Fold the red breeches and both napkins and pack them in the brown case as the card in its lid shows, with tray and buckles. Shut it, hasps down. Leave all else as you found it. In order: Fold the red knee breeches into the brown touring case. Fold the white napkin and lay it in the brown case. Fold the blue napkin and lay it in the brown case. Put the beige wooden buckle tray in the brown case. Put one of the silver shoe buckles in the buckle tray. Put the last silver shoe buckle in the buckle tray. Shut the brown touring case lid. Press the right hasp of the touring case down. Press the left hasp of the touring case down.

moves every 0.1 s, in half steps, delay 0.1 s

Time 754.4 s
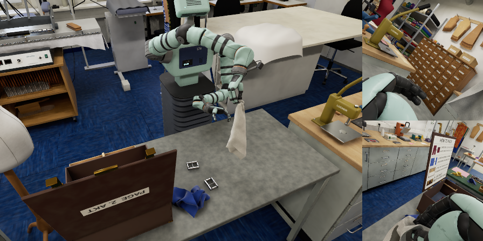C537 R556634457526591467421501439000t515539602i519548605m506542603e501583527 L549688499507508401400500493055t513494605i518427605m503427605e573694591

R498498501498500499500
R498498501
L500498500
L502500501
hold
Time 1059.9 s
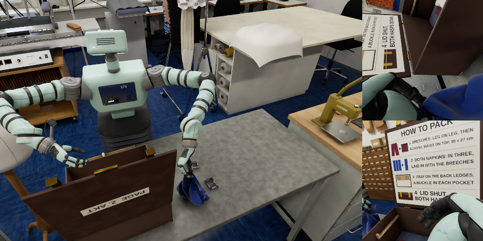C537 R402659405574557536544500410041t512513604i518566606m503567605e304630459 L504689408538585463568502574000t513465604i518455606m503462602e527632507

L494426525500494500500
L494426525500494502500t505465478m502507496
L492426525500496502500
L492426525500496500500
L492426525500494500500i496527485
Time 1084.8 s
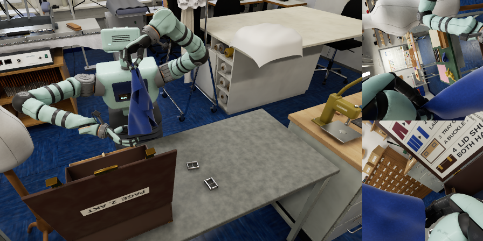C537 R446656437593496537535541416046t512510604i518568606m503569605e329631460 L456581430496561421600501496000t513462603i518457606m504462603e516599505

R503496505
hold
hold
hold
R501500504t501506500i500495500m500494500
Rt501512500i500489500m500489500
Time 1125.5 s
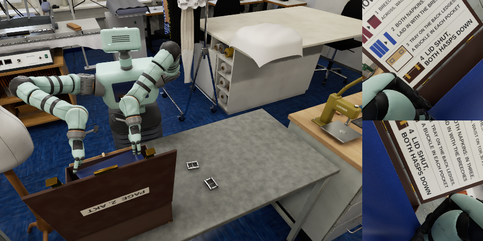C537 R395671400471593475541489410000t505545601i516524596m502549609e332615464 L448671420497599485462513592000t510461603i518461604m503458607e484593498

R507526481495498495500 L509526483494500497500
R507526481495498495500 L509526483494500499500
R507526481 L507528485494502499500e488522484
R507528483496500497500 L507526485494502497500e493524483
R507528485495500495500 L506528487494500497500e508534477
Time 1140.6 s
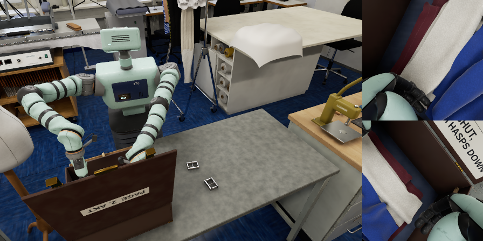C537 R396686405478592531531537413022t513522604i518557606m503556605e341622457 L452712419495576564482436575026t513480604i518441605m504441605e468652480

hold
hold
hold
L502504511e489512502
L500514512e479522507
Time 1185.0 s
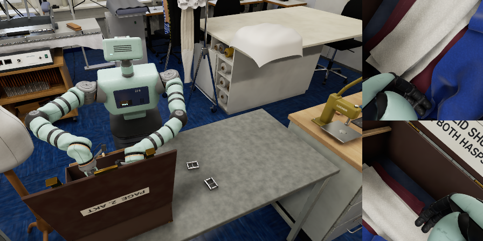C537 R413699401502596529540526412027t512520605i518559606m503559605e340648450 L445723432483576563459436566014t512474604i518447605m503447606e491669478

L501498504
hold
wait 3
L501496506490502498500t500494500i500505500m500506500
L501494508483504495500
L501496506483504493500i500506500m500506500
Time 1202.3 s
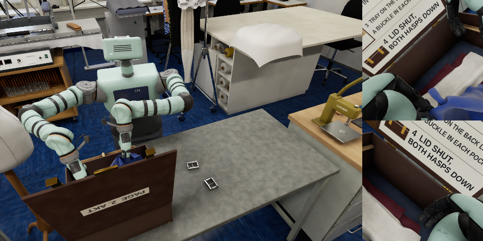C537 R404682396511596525540518410045t512510605i518568606m503568606e333643454 L434678426482597513465481592000t511469606i518458605m504459606e498644478

R495486505499504484500 L502432500489498506500
R495488505499504480500 L504432501489498506500
R495488507500504478500 L504432501487498506500
R493490507500504478500 L504432499487498506500
R492490509500504478500 L504432499489498506500
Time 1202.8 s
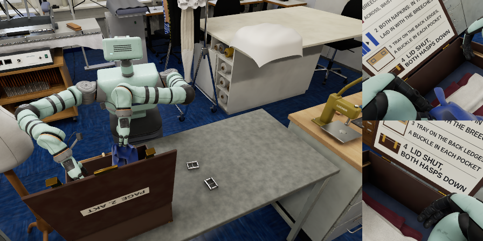C537 R403679396529593523540511409045t512510605i518568606m503568606e327645458 L434659425476597502465490593000t511469606i518458605m504459606e500635480

R494492511499504480500 L506432499488498508500e497480504
R494494511499504480500 L506434501488498508500e497482504
R494494509500502478500 L506434499489498506500e499484506
R494496509502502476500 L506434499488498508500
R496498512504502474500 L506434499490498509500
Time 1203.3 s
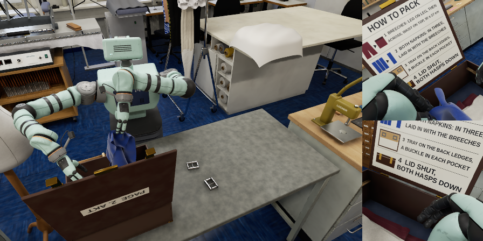C537 R401678398548585521538502407045t512510605i518568606m503568606e320648463 L435641423470595491464497593000t512469606i518458605m504459606e500628482

R498500514509502473500 L512434500492498509500
R504504515511500471500 L516434503494500511500
R509506518511500471500 L519436505494500513500
R511506520511500471500 L521436506494500513500
R511506520511500473500 L521442506494500511500
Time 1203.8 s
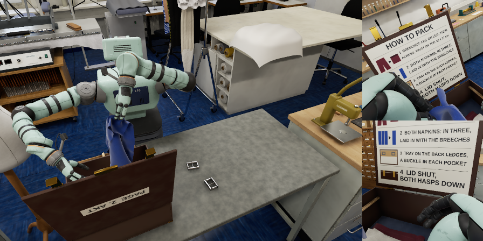C537 R402678401568568527537500407045t512510605i518568606m503568606e315653467 L438624423460591484463500593000t512469606i518458605m504459606e502622485

R511506518510500475500 L519450505496500510500
R510504514507500481500 L515462505497500506500
R506504511504500488500 L512474504497500504500
R503500507503500494500 L508484503
hold
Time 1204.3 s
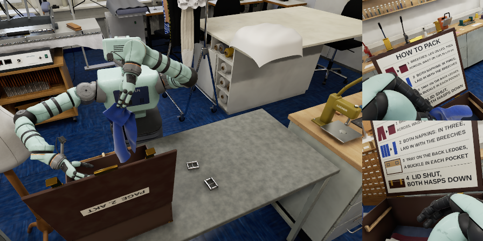C537 R405680405580551531536500407045t512510605i518568606m503568606e313660469 L442612423454587482463500593000t512469606i518458605m504459606e503618488

hold
R501498504
hold
hold
R501486504 L501488506
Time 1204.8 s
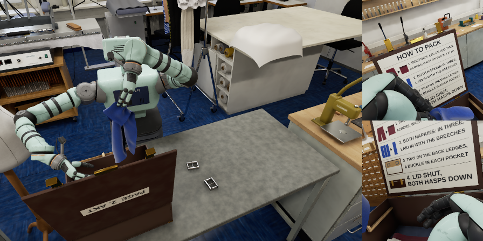C537 R405680405581550532537500407045t512510605i518568606m503568606e313660469 L442611423454587482463500593000t512469606i518458605m504459606e503618488

R501468504498498500500e508504499 L501470508e500468514
R501452506e512504504 L500454510498500500500e500442526
R501446508e515496505 L500444510e496438526
R503448507e518494501 L503448507e491446519
R504456501e518490501 L504456501e491454515
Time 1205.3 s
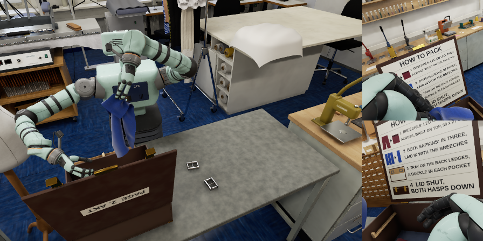C537 R404671406580550532537499407045t512510605i518568606m503568606e314659470 L442602424454587481463501593000t512469606i518458605m504459606e502607493

R503468496e518490501 L505468495e492462509
R503478496e518494503 L503480494e499468508
R502492500e514506502 L502494498e502484502
Re508510499 L504498503500500502500
hold
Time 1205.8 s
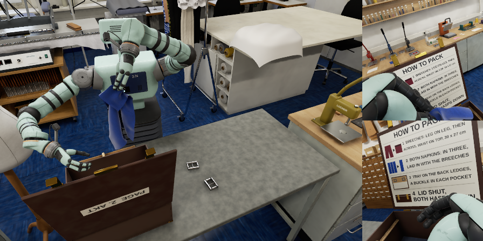C537 R405664405581550532537500407045t512510605i518568606m503568606e318657471 L442595423454587481463501593000t512469606i518458605m504459606e502596496

L502494502
hold
hold
R501496504
hold
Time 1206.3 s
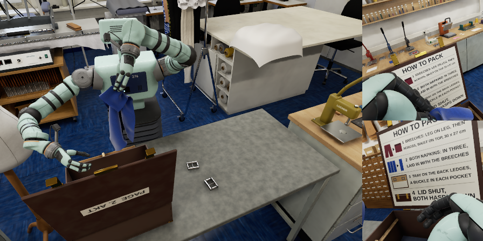C537 R405664405580550532537499407045t512510605i518568606m503568606e318658471 L442595423453586481463500593000t512469606i518458605m504459606e502597496

hold
hold
hold
hold
hold
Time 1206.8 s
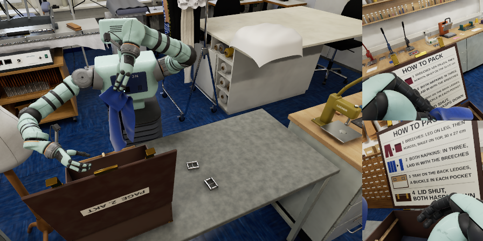C537 R405664405580550532537499407045t512510605i518568606m503568606e318658471 L442595423453586481463500593000t512469606i518458605m504459606e502597496

hold
hold
hold
hold
hold
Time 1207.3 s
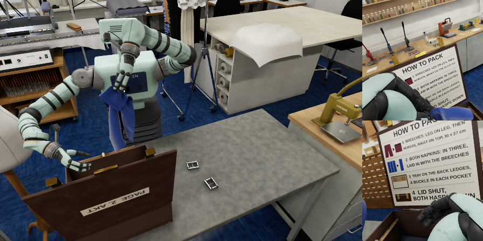C537 R405664405580550532537499407045t512510605i518568606m503568606e318658471 L442595423453586481463500593000t512469606i518458605m504459606e502597496

hold
hold
hold
hold
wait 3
R504484511503500496500t500504500i500497500m500497500
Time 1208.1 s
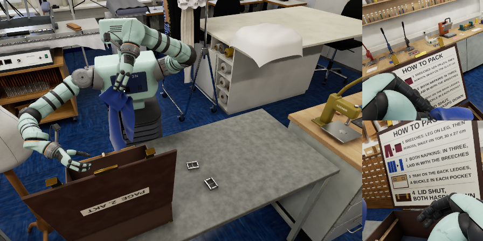C537 R405664405580550532537499407045t512510605i518568606m503568606e318658471 L442595423453586481463500593000t512469606i518458605m504459606e502597496

R505472517506500491500t501505499m500498499
R506460525507502485500t501517497i500489498m500494498
R509450532507500481500t500503500i500497500m500496500
R509446534508500479500t501511498i500491498m500495499
R509446534508500479500t500495501i500503501m500500501
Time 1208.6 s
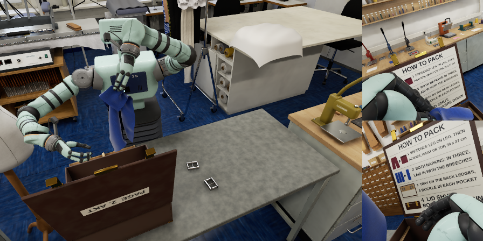C537 R406654411586538534537500407029t513520604i518560605m503563605e315657473 L442595423453586481463500593000t512469606i518458605m504459606e502597496

R509446534510500479500
R511448532510500479500
R508458528507500483500
R505468521504500488500
R504482513501498492500
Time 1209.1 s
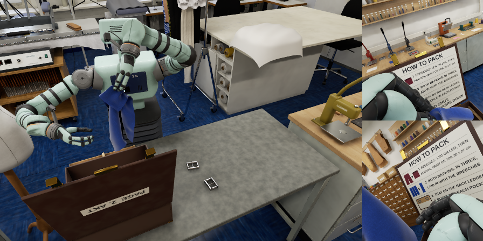C537 R408641419591519536536501407033t513517604i518563606m503563605e312656476 L442595423453586481463500593000t512469606i518458605m504459606e502597496

hold
R502496502500500500500
hold
hold
hold
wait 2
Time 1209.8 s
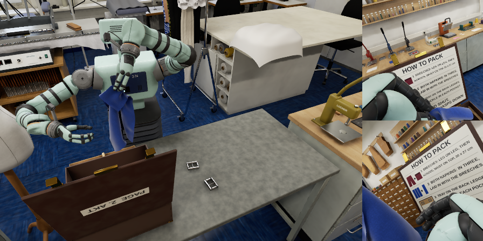C537 R408640419592517536537500407034t513517604i518563606m503563605e312656477 L442595423453586481463500593000t512469606i518458605m504459606e502597496

hold
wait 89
R503504505500502498500t500501500i500498500
R501512504501506496500t500505500i500495499m500498500
R501518504501510494500t500501500i500498500
R501524504501514494500
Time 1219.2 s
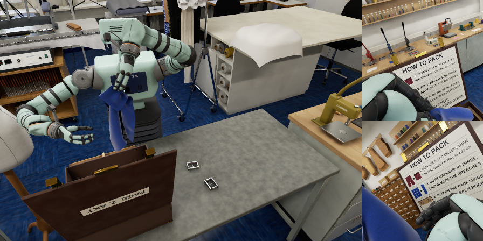C537 R409642420593516534535500406031t513518604i518561606m503562605e311658478 L442595423453586481463500593000t511469606i518458605m504459606e502597496

R503530507499516492500
R503534507500518490500
R505532507502520488500
R507530507502520490500
R509526508500518490500
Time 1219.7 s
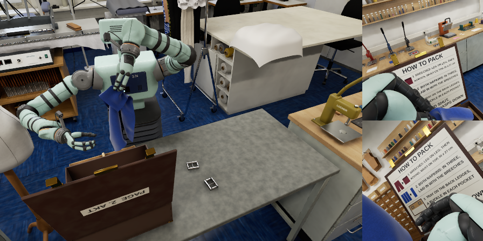C537 R409650420598507519519499402030t513518604i518560606m503561605e308661483 L442595423453586481463500593000t511469606i518458605m504459606e502597496

R509524510500518488500e492430488
R507520509502518488500
R505516507502520490500
R507514507502520490500
R509512508502520490500
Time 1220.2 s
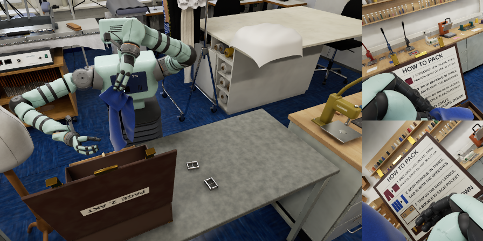C537 R411657421600496501501498400030t513518604i518560606m503561605e306647481 L442595423453586481463500593000t511469606i518458605m504459606e502597496

R509508508502520490500
R511502508500518490500
R517500505500518490500
R522500502499518492500
R527500496497516491500
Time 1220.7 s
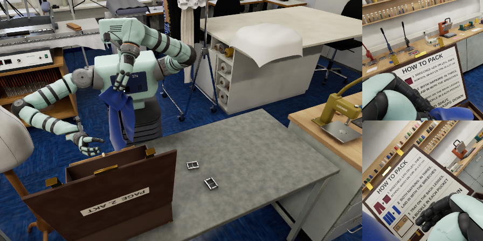C537 R413659421598486483483500401030t513518604i518560606m503561605e310651477 L442595423453586481463500593000t511469606i518458605m504459606e502597496

R532498493498514489500
R532498493497514491500
R529496495497512493500
R527492496
R525490496
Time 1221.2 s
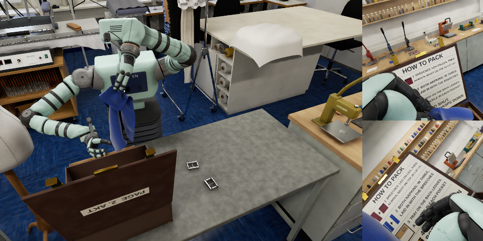C537 R421660419593478470470500405030t513518604i518560606m503561605e319661472 L442595423453586481463500593000t511469606i518458605m504459606e502597496

R523488498
R521486497
R514490498
R510492500
hold
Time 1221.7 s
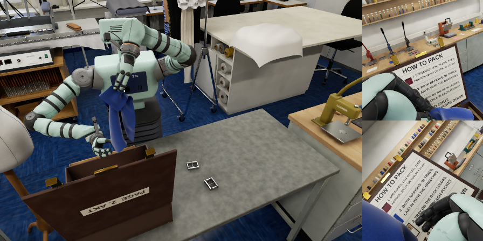C537 R426657417593478470469500405030t513518604i518560606m503561605e324662468 L442595423453586481463500593000t511469606i518458605m504459606e502597496

hold
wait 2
R502496502
Rt500497500i500503500m500503500
R497502504t500495500i500505500m500505500
R493508507
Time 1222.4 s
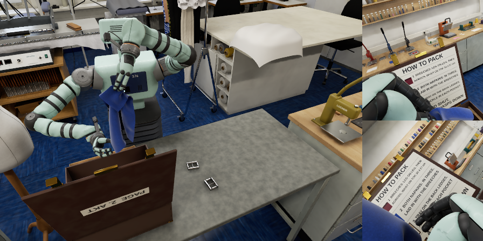C537 R427657417593478470469500405031t513517604i518561606m503561605e324662468 L442595423453586481463500593000t511469606i518458605m504459606e502597496

R490512509
R490516509500500500500
R497520506
R504520503
R508522503
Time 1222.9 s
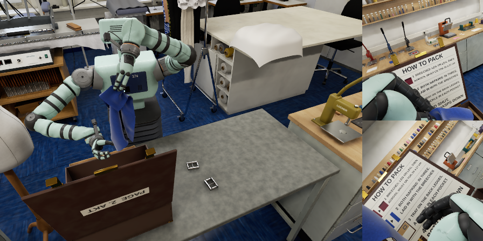C537 R425662418593477470469500405040t513513604i518565606m503566605e323665470 L442595423453586481463500593000t511469606i518458605m504459606e502597496

R510522504
R512516502
R512510502
hold
hold
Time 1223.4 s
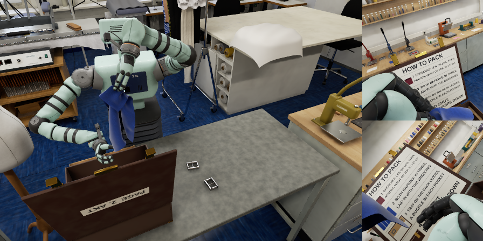C537 R427667418593477470469500405040t513513604i518565606m503566605e325669470 L442595423453586481463500593000t511469606i518458605m504459606e502597496

R501498504
hold
hold
R502496502
hold
